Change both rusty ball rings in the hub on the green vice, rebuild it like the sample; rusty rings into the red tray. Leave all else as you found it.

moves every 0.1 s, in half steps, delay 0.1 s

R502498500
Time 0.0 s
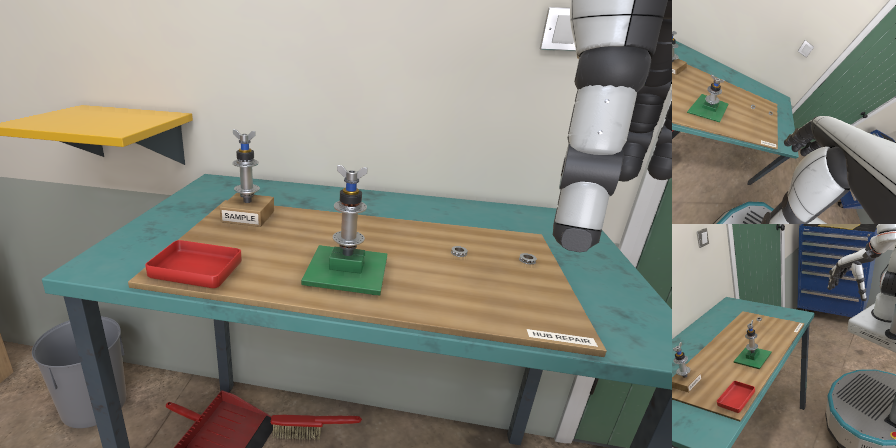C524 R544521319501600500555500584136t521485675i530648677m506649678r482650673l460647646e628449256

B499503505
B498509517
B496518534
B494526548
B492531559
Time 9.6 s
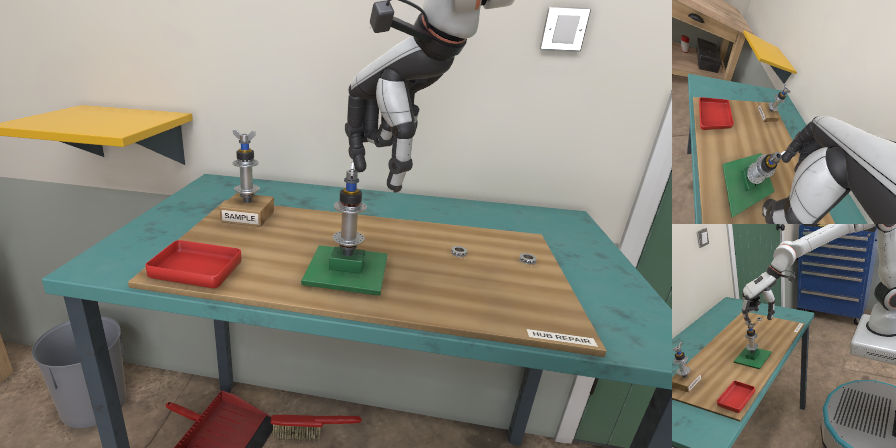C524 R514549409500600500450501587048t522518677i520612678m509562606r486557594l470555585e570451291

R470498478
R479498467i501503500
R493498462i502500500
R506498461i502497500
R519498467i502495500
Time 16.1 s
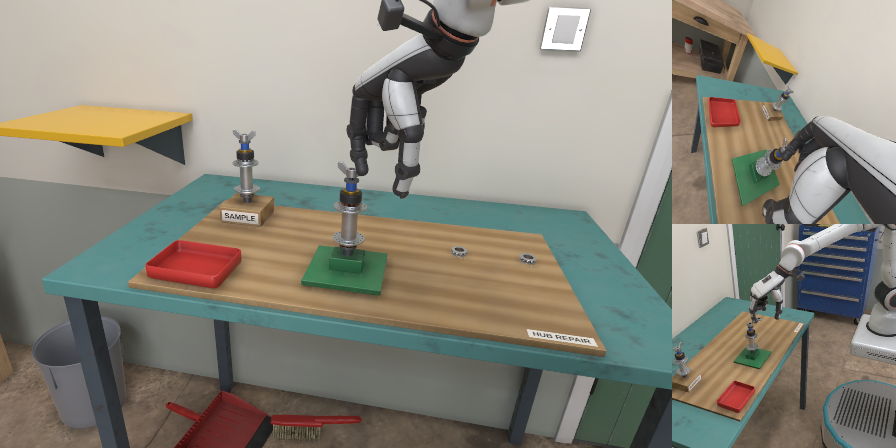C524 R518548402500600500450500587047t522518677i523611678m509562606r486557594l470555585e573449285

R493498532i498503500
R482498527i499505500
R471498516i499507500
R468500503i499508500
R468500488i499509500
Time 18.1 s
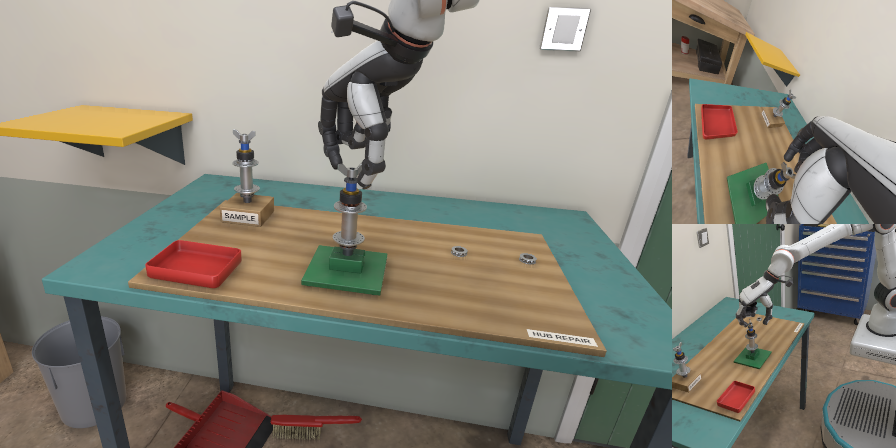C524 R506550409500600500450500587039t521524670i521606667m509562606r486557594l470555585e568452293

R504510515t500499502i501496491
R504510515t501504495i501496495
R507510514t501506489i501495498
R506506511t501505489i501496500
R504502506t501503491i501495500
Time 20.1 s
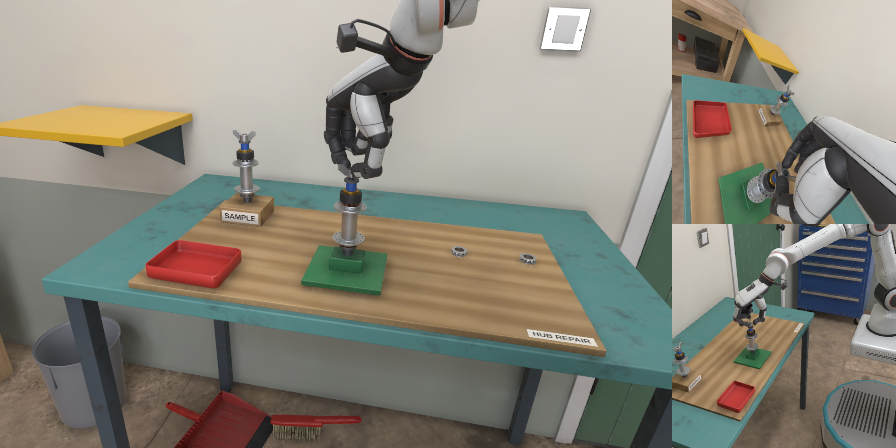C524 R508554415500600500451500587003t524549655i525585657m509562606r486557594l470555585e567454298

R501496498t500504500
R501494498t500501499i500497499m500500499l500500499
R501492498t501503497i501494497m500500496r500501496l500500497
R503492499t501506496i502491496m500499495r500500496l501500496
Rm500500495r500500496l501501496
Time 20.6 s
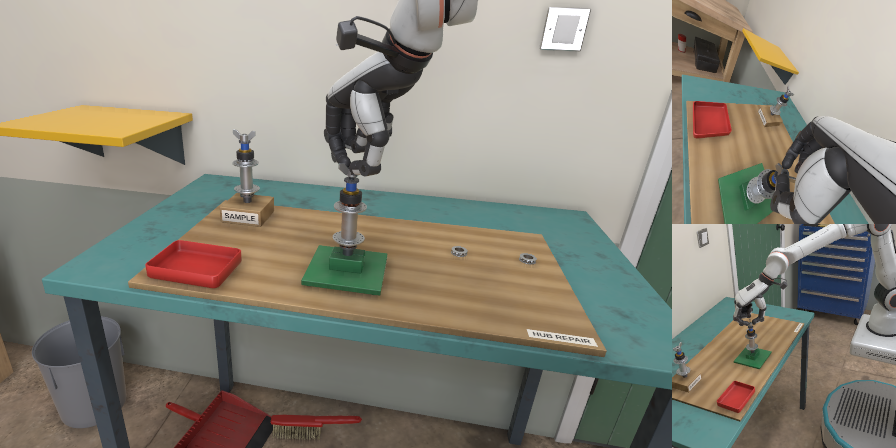C524 R508553415500600500451500587001t525551654i526584656m509562602r486557591l470556582e567454298

Rt500504498i501495498m500500495r500500496l501501496
Rm500500496r500500496l501501496
Rm500500496r500501496l500501497
R502494496m500500496r499501496l500501497
R501484498m500500496r499501496l500501497
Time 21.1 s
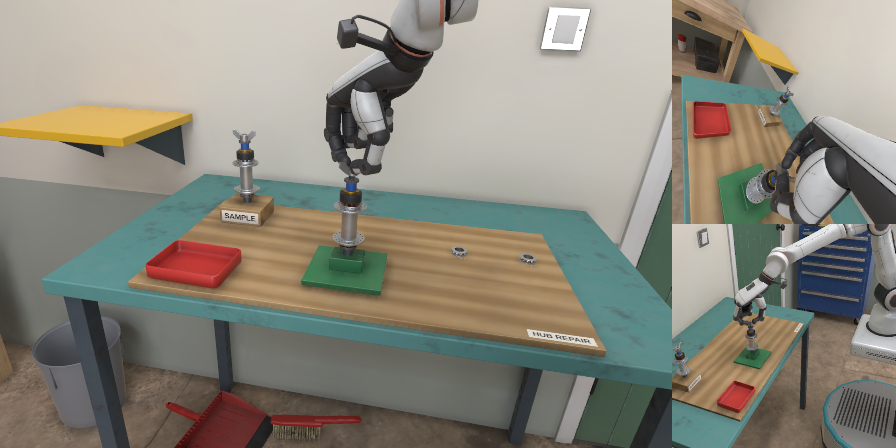C524 R508553415500600500451500587001t525550654i526583656m509562595r486558584l470557576e567454298

R502472501500498500500m500500496r499501496l500501497
R507462509500494500500m500501496l500501497
R513462521500488500500
R524490541500480500500m500502498r500502499l500501499
R533524560500472500500t500505498i500494497
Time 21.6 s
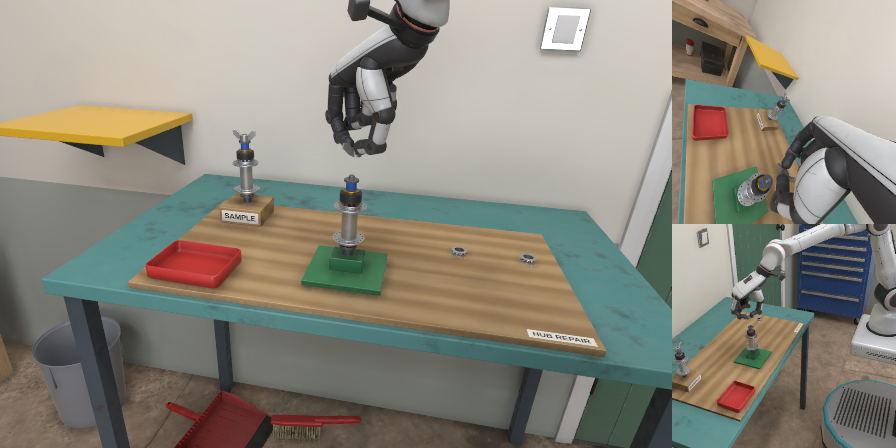C524 R510546420501600500443500582002t525550654i526583656m509563590r486559580l469559572e567455301

R537546571499468502500t501506498i501493497r500502499
R536554572501466503500t500508497i501492496
R532570562502472501500t501509496i502491495
R525584543502480501500t501510496i502490495
R516594529501486503500t501511495i502489494
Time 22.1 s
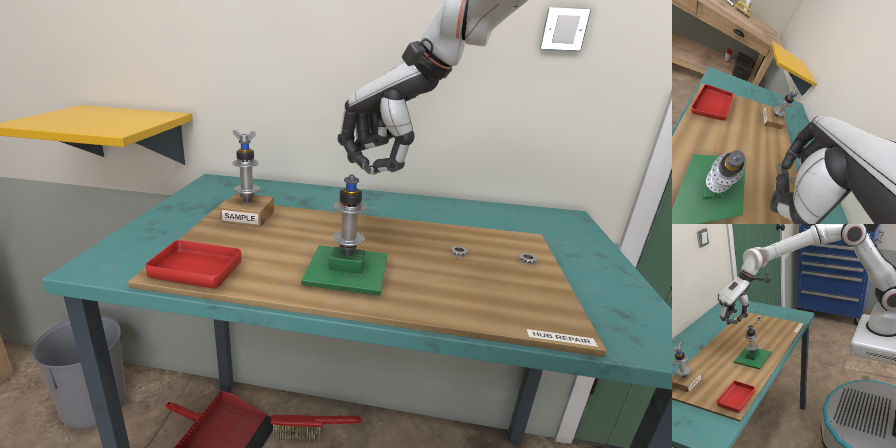C524 R518561436501600499424501565002t525550654i526583656m509564589r486561580l469560572e568465320

R512600518501492503500
R509606510502496501500t500512495i502488494
R507602505502498501500
R504588502
R503570499503500499500
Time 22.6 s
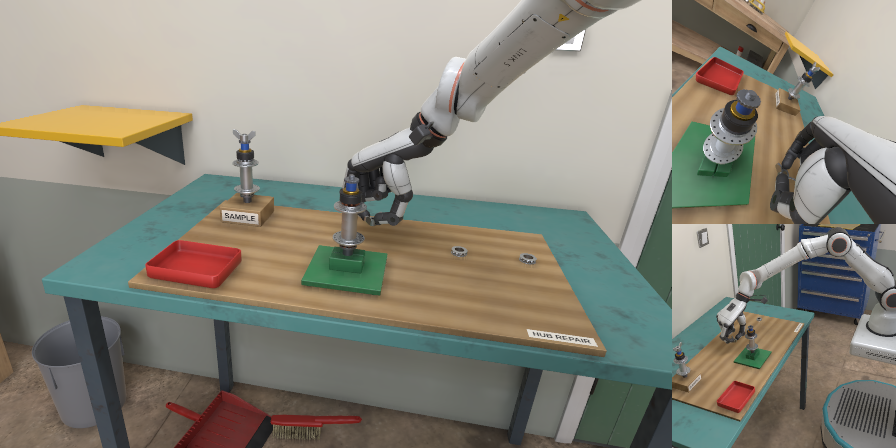C524 R520588440500600499419501559002t525551655i525583657m509564589r486561580l469560572e567477333

R501544498
R501524498502500501500
R502510496
R502502496t500508497i502491496
Rt500509496i502490495
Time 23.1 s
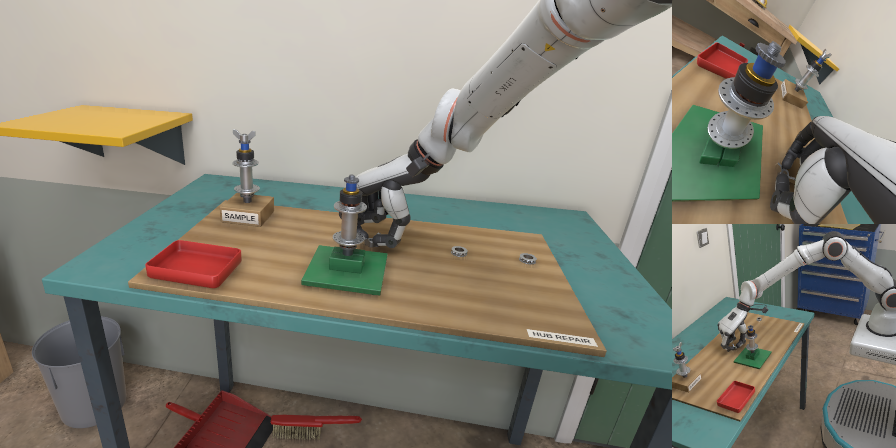C524 R520597440500600500419500559002t525551655i525584657m509564589r486561580l469560572e567481337

Rt500510495i502489494
Rt500508496i501491495
Rt500503499i501497499
R501498498t500499500i500501500
Rt500498500
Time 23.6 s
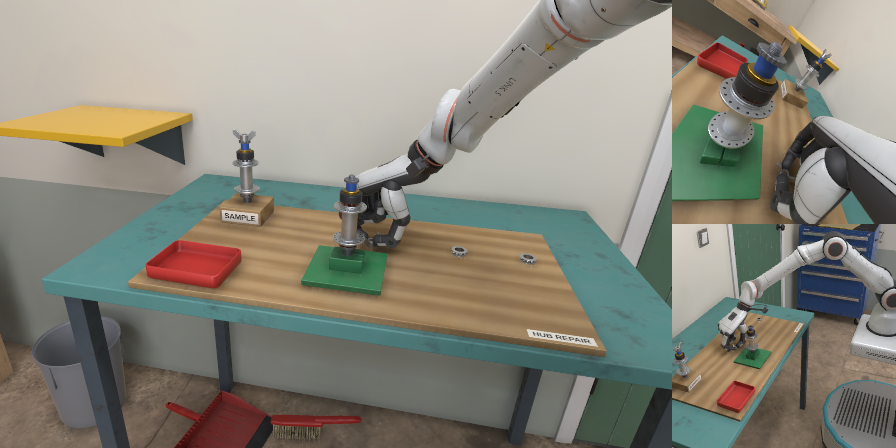C524 R520597440500600500419500559002t525551654i525584657m509564589r486561580l469560572e567481337

R501496498t500497500i500502500
R502488496t500497500i500503500
R502476496t500494500i499506500m500499505r500499502l501498503
R501458498t499490501i498510500m500499508r500499505l501497504
R501448498t499487501i498512499m500499508r500496507l501497508
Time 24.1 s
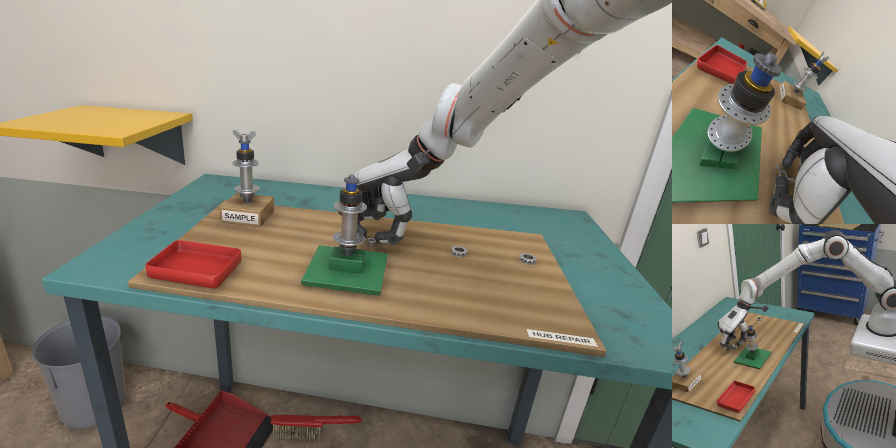C524 R520592440500600500419500559013t524543655i524591657m509563594r486560582l469558575e567479335

R501448498t499491500m500500508r500498509l500500505
R502460496m500499507r500500505l500499503
R503480499m500499506r500501505l501500502
R503492499r500500503l501500502
Rm500500502l501500502
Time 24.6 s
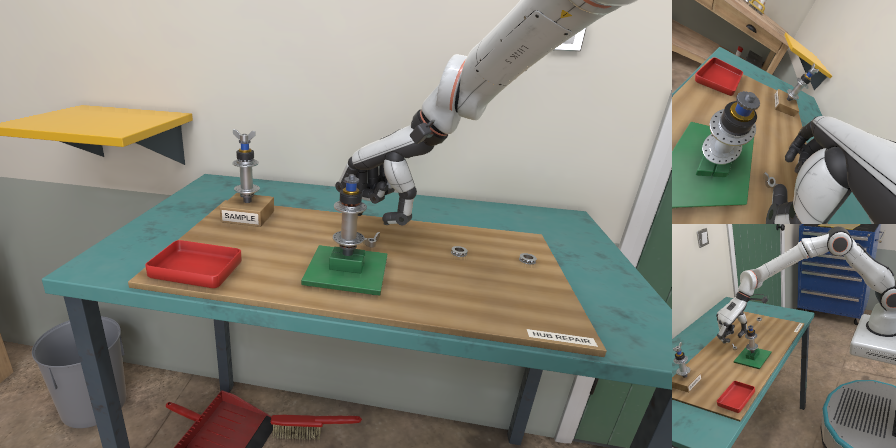C524 R520584440500600500419500559025t523534655i523600656m509562604r486558591l469556581e568476332

Rr500499502l500500502
Ri500500501l500500502
Rt500497505i500505508m500500506
Rt500484517i501520519m499503529
Rt499467521i502537519m498533558
Rt502457513i505539509m499576561l501499501
R501498498t499470503i508520502m502572537
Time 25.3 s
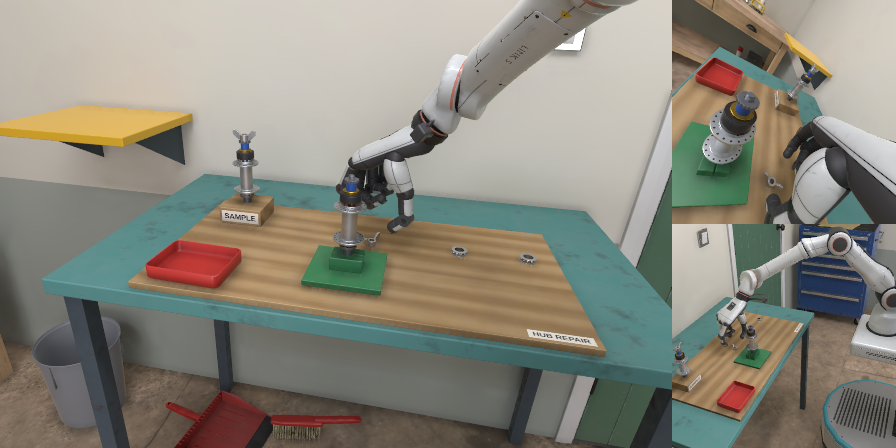C524 R520584440500600500419500559077t523508675i525632678m506580656r486557594l469556584e568476333

Rt498486499i508505501m502550510
Rt497495499i505503500m501521500
Ri502504499
hold
R501494498t500502501i500496501m500497500
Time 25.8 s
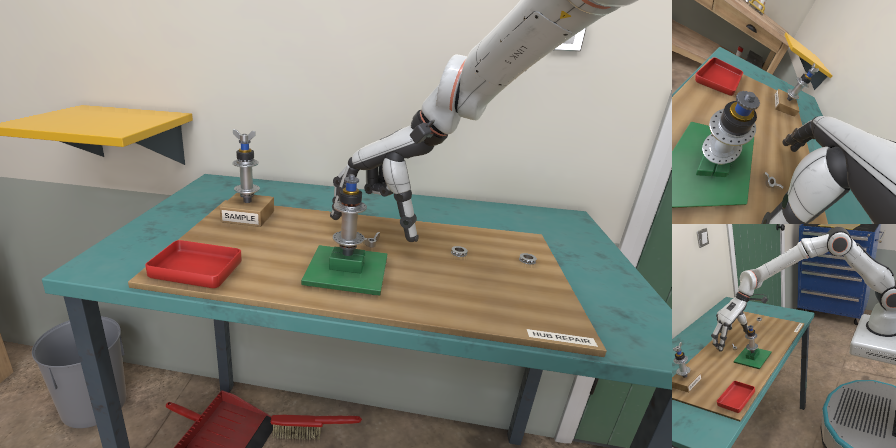C524 R520584440500600500419500559136t521485675i534648677m509649678r486557594l470555585e568476333

R502480496t500508501i500491501m500491500
R500458496t500512501i500489500m500488500
R499430493500502500500t500513501m500488500
R496410485500506500500i500492499m500488500
R490402472500512500500i500489500m500488500
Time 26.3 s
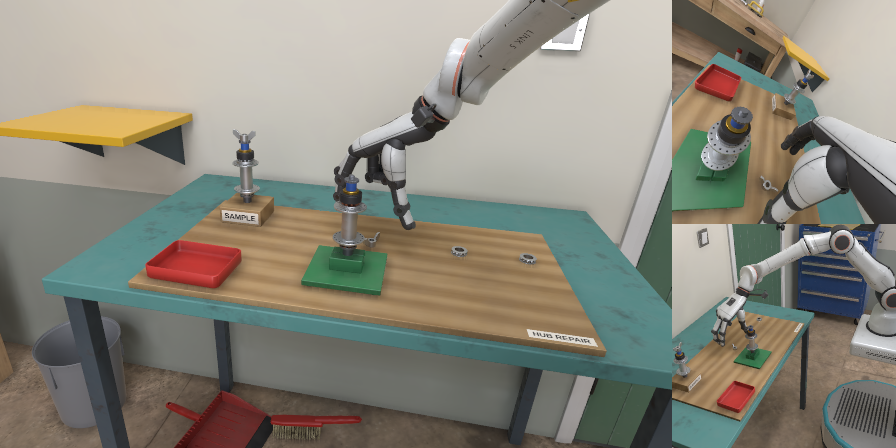C524 R519573440500600500420500560116t521498677i533634678m509634678r486557594l470555585e568471327

R483408458500518500500i500488500m500488500
R474428440498526499500t500501498i500488500m500488500
R467446427498532499500t500508499i500489500m500488500
R465456421500534500500t500510500i500488500m500488500
R467460425500532500500t500511500i500488500m500489500
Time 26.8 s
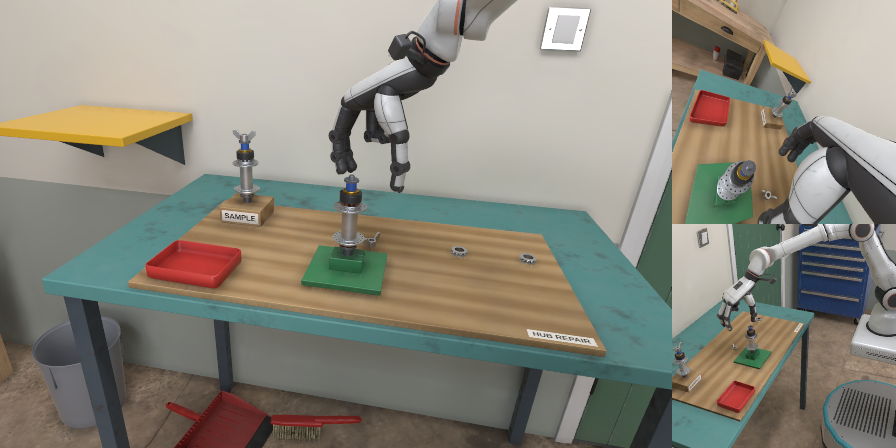C524 R514555427500600500434500575091t521504677i533617678m508616678r486557594l470555585e567459311

R475470443498524499500t500511500i500495500m500495500
R485480465498516499500t500511500i500496500m500497500
R493492482498508499500t500511500
Rt500501500
Rt500506499i500496499m500495499r500501498l500500498
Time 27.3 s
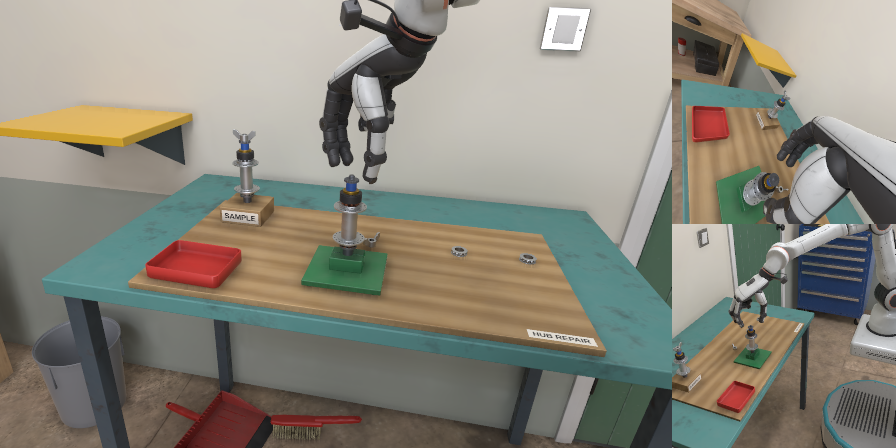C524 R508548415500600501451499587063t521522677i533605678m508606678r486557594l470555585e568453297

Rt500504500i501500500m501499500r500501500l500501500
Rt500505500l500500501
Rt500506500i500499500m500499500r500500499l500500499
Rt500501500i500501500m500501500r500499500l500499500
hold
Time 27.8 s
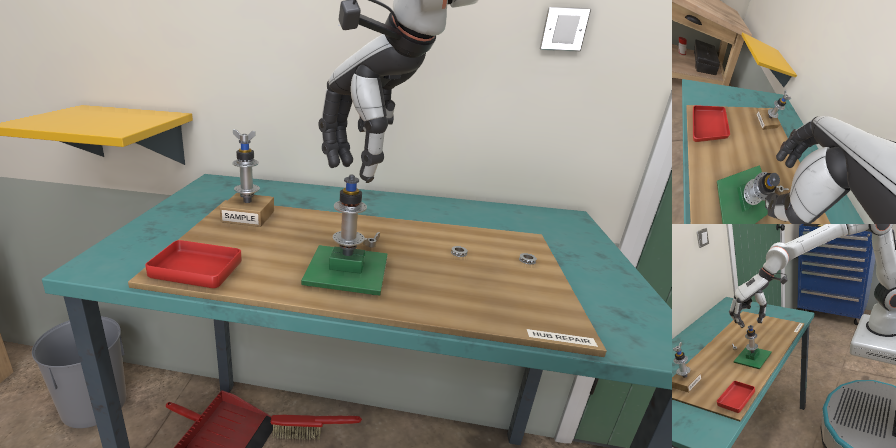C524 R508548415500600500450500587053t521529677i534603678m509603678r486557593l470556584e567453297

hold
R502510496t500505500i500495500m500496500
R502522496t500505500
R501536498i500495500m500496500
R502540501t500504500i500495500m500496500
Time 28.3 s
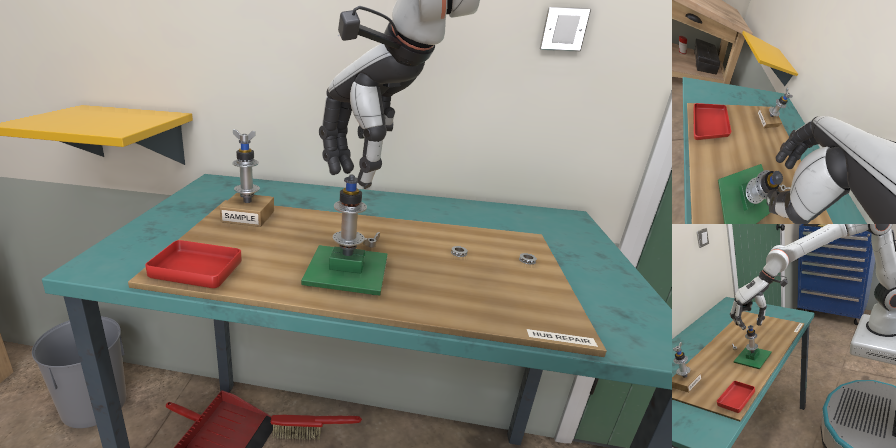C524 R508552414500600500450500587047t521532677i534600678m509601678r486557594l470555584e567453297

R503536499i500495500m500496500
R501526498t500504500i500495500m500496500
R501512498t500504500i500495500m500496500
Rt500504500i500495500m500496500
Rt500504500i500495500m500496500
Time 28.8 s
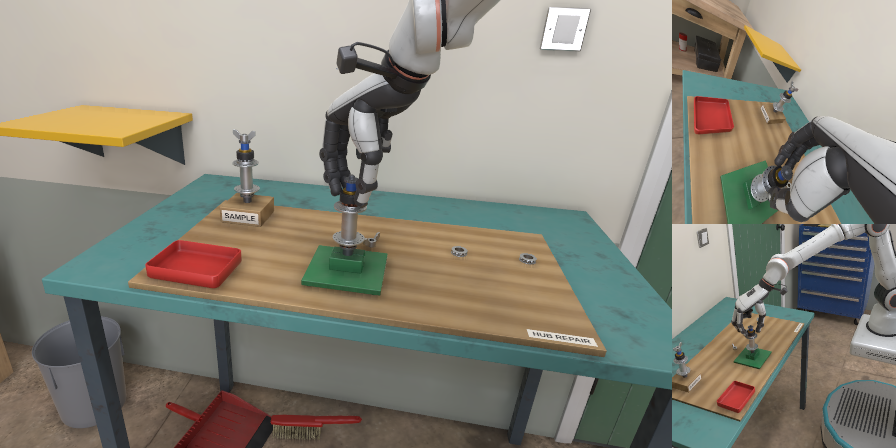C524 R508559415500600500450500587033t522538677i534592678m509594678r486557594l470555584e566455300

Rt500504500i500495500m500496500
Rt499500500i500499500m500496500
Rm500495501
Rt500505499i499496499m500499500l501501500
Rt501510498i499494499m500498499r500501497l501501497
Rt501511498m500498498r500500496l501501496
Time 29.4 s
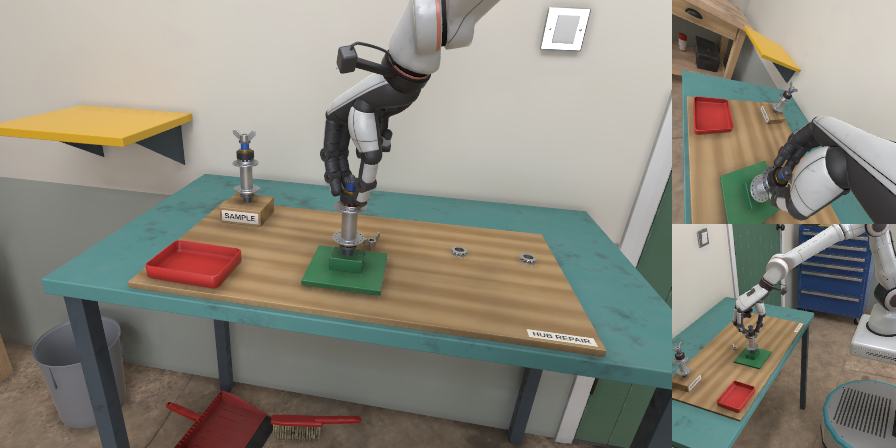C524 R508559415500600500450500587029t521539677i534590678m509590679r486557594l470555584e566455300

Ri499493498m500496498r500500496
Rr499500496l501501496
Rr499500496
R503496499t501510498r500501496l500501497
R503484499r500501496l500501497
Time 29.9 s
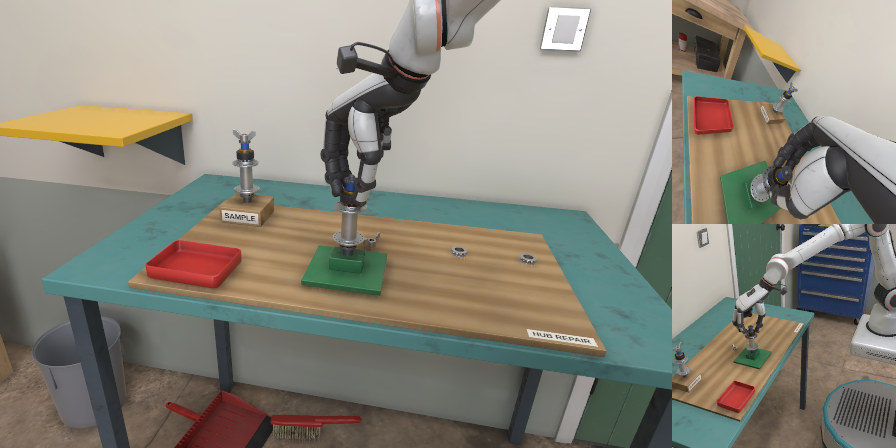C524 R508559415500600500450500587027t521541677i534589678m509590678r486557587l470557578e566455300

R502472496t501511497r500501496l500501497
R502464496m499496498r500501496l500501497
R502462496t501512497l500501497
R501462498i499492498m500495498r499502498
R503462499r499502498
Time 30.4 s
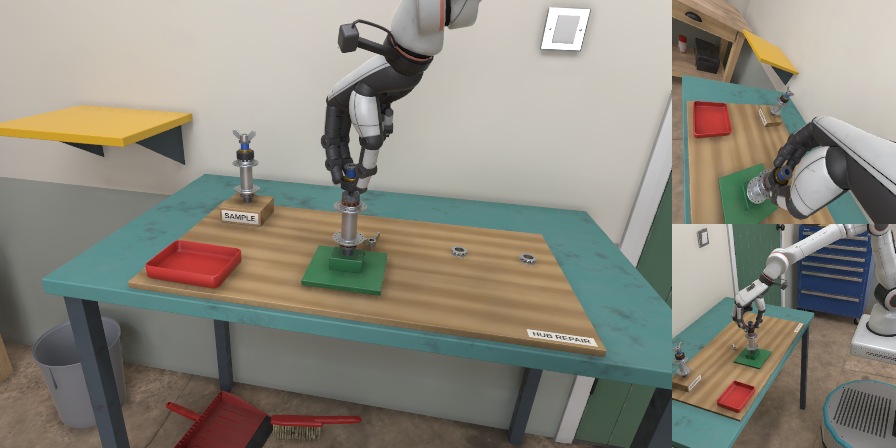C524 R508552415500600500450500587027t521541676i534589678m508590677r486558581l469559573e567453298

R505460498
R511458500r500502499
R528474506
R545500511
R563528516
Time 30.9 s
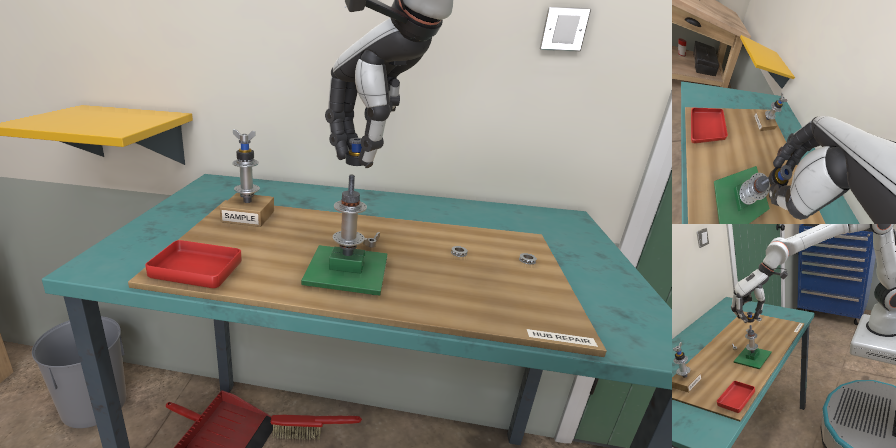C524 R512544416500600500450500587027t521541677i535589678m509590677r486561580l469559572e569453296

R572552520t501512497
R576566520t501513497i498492498
R574570519
R567578516
R555584513
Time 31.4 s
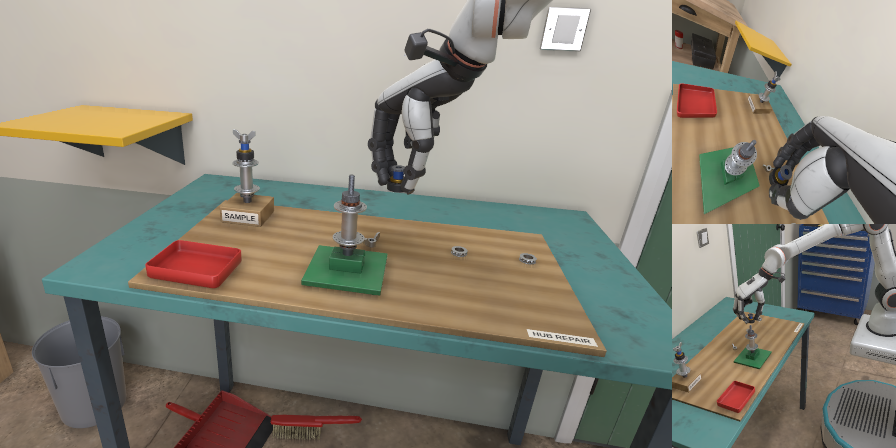C524 R529558421499600500450500587027t521541677i534589679m509590677r486561580l469559572e572454301

R544590510
R532592507
R520588504
R511578500
R505556498
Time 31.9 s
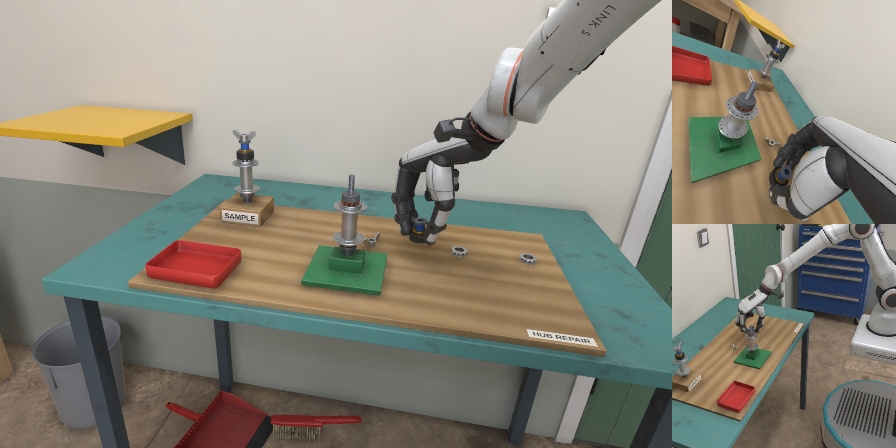C524 R539582424499600499450500587027t521541677i534589679m509590677r486561580l469559572e573460313

R501532498
R501516498
R501512498
hold
hold
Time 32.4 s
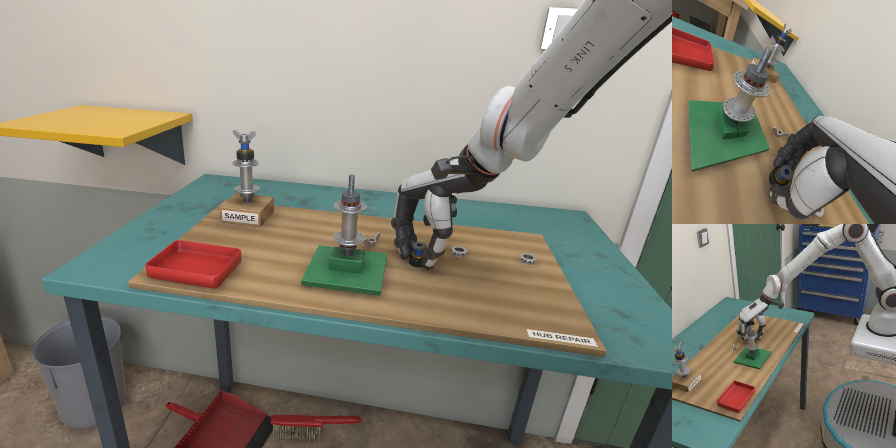C524 R540592424500600500450500587027t521541677i534589679m509590677r486561580l469559572e573463318

hold
Rt501507499i499496499m500497499
R499498497t500501500i500500501m500499500
Rt500499500i500501500m500501500
R501498498t500499500i500502500m500502500
Rt500498500m500503500
Rt500497500i500503500m500503500
Rt500492500i500511499m500507500r500497504l500500503
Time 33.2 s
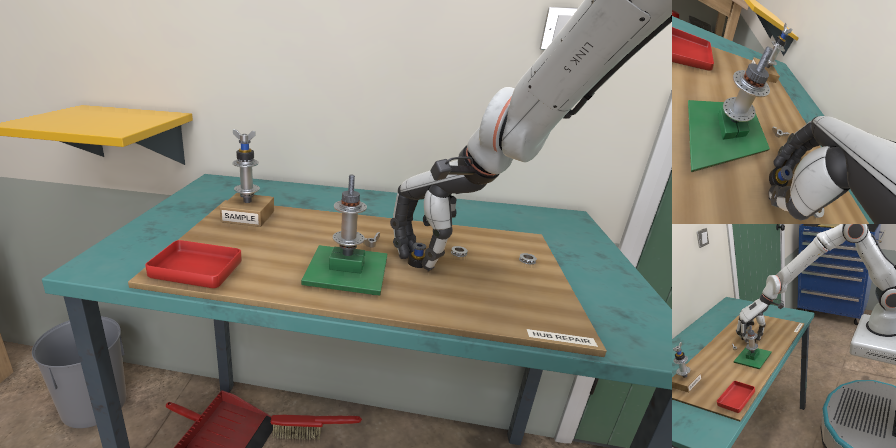C524 R540592424500600500450500587031t521539677i534591679m509593678r486561580l469559572e573463318

R501496498t500492500i499510499m500505500r500496505l500499505
R502484496t500493499i499505499r500498508l501496506
R502468496t500498500m500501500r500499505l501498507
R501454498t500502500l500500504
R501446498i500499500r500500503l500501504
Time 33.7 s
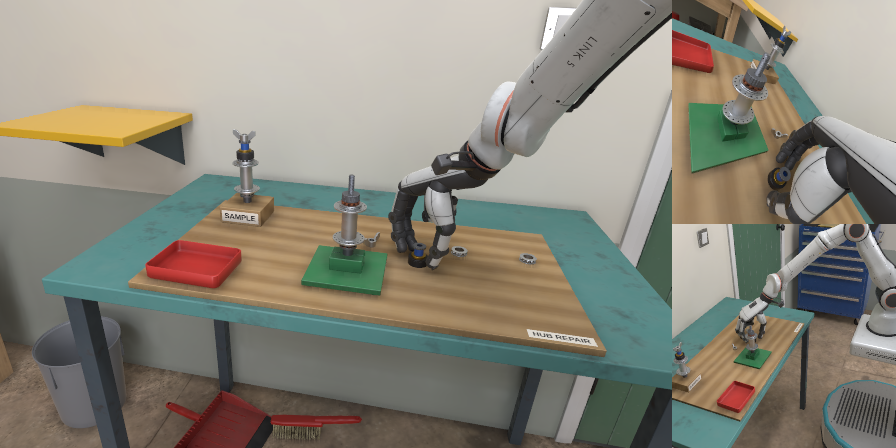C524 R540588424500600500450500587048t521531676i533600678m509599678r486557588l469556581e573461315

R499430497500502500500t500503500r500500503l501500502
R497414497501506498500r500500503
R490404493500514500500r500500503l501499501
R482408490498522499500
R478430490498526499500l500499501
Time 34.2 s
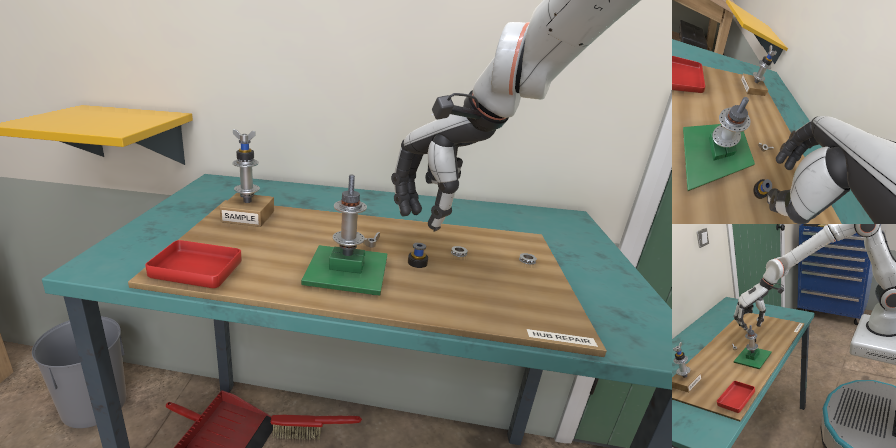C524 R538567424500600501457499590044t521534677i533599678m509599678r486557593l470556584e573455303

R476456490498528499500
R472470490500532500500
R472476490500532500500
R473476488500532500500
R470474489500534500500
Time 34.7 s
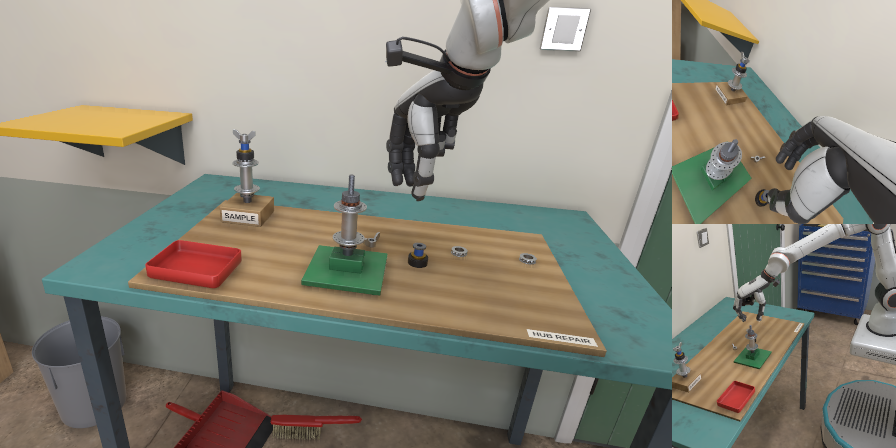C524 R532557422500600500482500598044t521534677i533599678m509599678r486557593l469555585e571453298

R468474488501536498500
R470476489499536497500
R470476489498534499500
R470476489500534500500
R469476486500536500500
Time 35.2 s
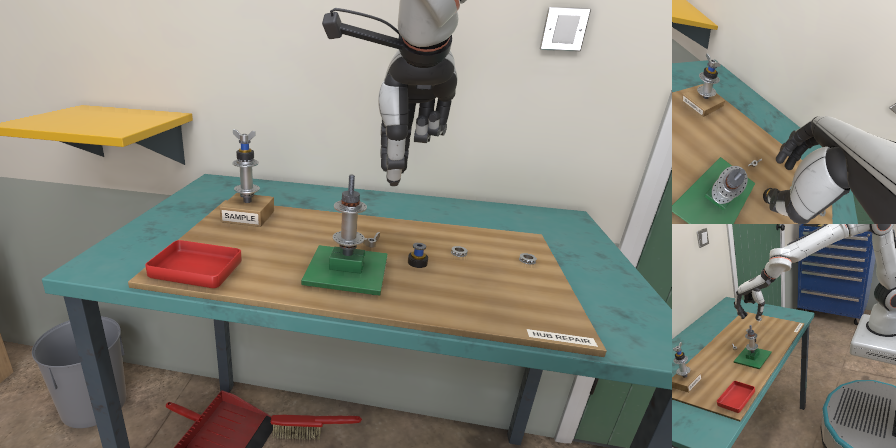C524 R523550419500600500518500598044t521534677i533599678m509599678r486557593l469555585e565453297

R469474486500536500500
R469476486498534499500
R468476488498534499500
R470478489498534499500
R471482487497534501500
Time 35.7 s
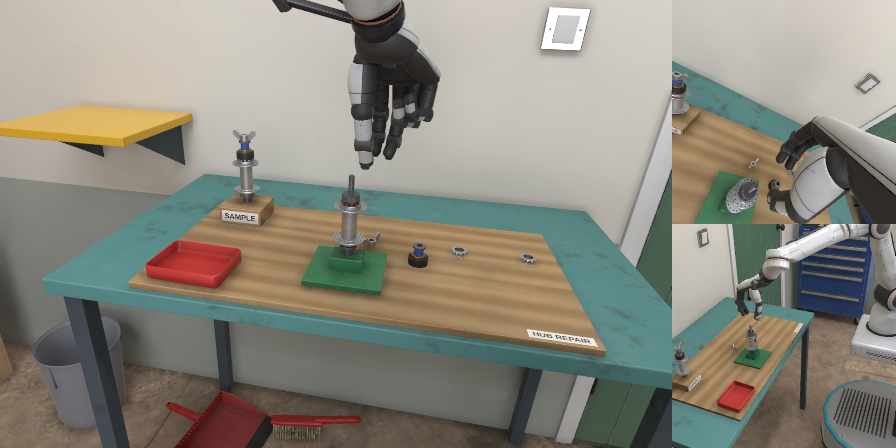C524 R514543417500600501550499586044t521534677i533599678m509599678r486557593l469555585e558457301

R473496488497532501500
R476514490498528499500
R482530492496520498500
R491536496
R497528497497502501500
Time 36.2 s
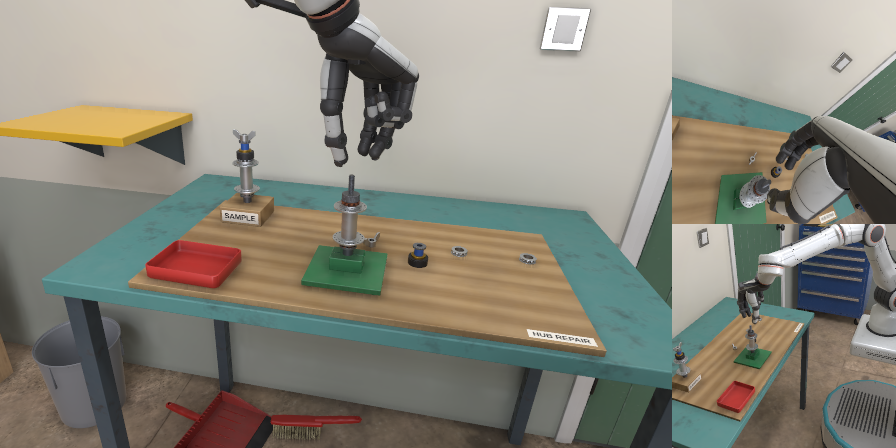C524 R508544415500600501570499571044t521534677i533599678m509599678r486557593l469555585e551461306

R502512496
hold
hold
hold
R501510498t500505500i500496500m500495500
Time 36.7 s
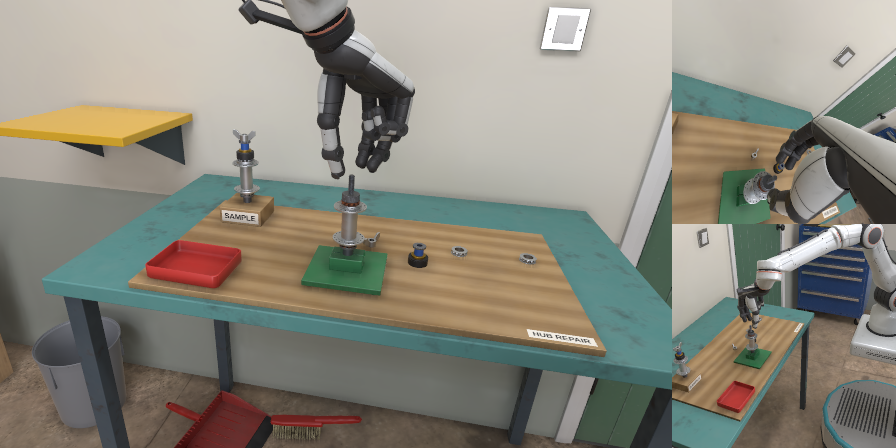C524 R508548414500600500571500571044t521534677i533599678m509599678r486557593l469555585e550462307

R501526498502502501500
R501540498t500505500i500496500m500495500
R501542498500500500500t500504500i500496500m500495500
R501536498t500504500i500496500m500495500
R503526497t500504500i500496500m500495500
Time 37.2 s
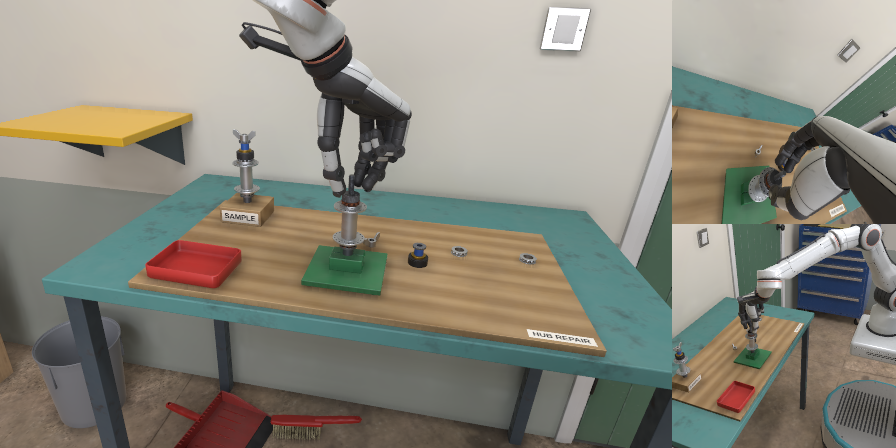C524 R508557415500600500571500570031t521541677i533593678m509592678r486557593l469555585e549463308

R503514497t500504500i500496500m500495500
Rt500504500i500496500m500495500
Rt500504500i500496500m500495500
Rt500499500i500501500m500495500
Rt501509497i499496499m500496498r500500499l501500499
R501498498500494500500t502520494i499491497m499492496r500500496l501501496
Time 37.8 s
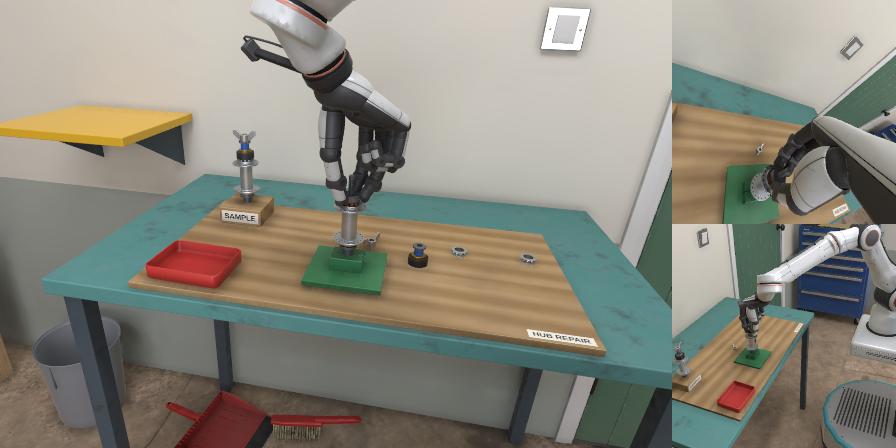C524 R508560415500600500571500570022t521544677i534589678m509584679r486557593l469555585e548464309

R501498498500464500500t502521493m499492495
R503496499503432499500t502519494m499492496r500500496l501501496
R503494499502416501500t501520494i498490497m500492496r500500496l501501496
R504494502502414501500t499522493i498489496m500491496r500500496
R502494501502426501500t496524492i498487496m500490496r500501496l500501497
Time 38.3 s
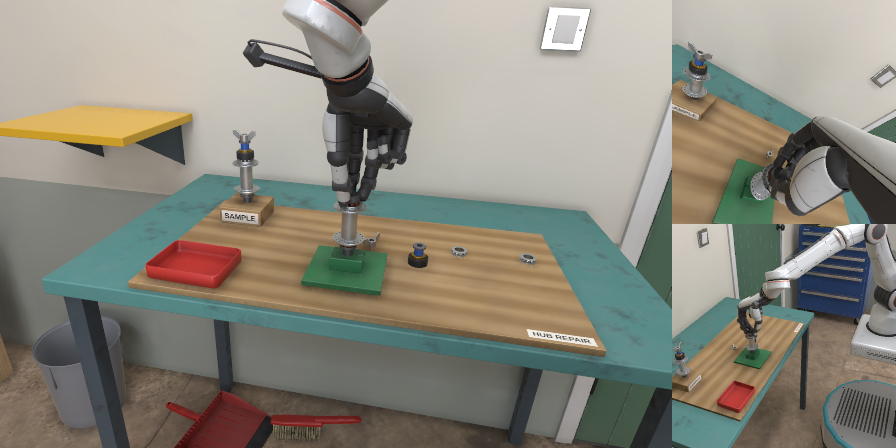C524 R508560414501600499536500593017t526547676i534588678m508583677r486557588l470557579e556458303

R500494500501442503500t493525491r499501496l500501497
R498496499501448503500t492522493i498488497m500492497r499501496l500501497
R500496500501452503500t493518494i498490497m501493497r499501496l500501497
R501496498501458503500t498521493m501490495l500501497
R503496499501462503500t500524492i498490497m500488495r500502498
